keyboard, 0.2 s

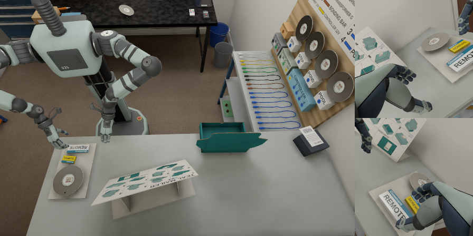R -595 908 392, 28 96 8, 27 0 -96, 61, tips 12 3 105, 18 77 105, 3 76 105, -11 77 102. L -394 908 423, -28 96 -3, -6 1 100, 62, tips 12 -2 105, 18 -76 105, 4 -76 106, -10 -77 102. Base. Camera 1874, 0 86 50, 100 0 0

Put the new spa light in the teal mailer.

B 1 -38 0.5
